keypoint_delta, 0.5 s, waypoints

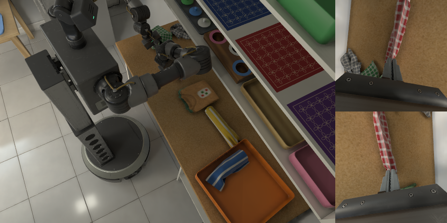R 59 1234 890, 26 89 38, 79 -42 45, 2. L -23 1234 1035, 46 89 2, -79 42 -44, 2. Base. Camera 2175, 2 90 44, 100 -2 0

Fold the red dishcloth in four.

R467523481498500499492505495 L466523482498500499491504495 B500500500
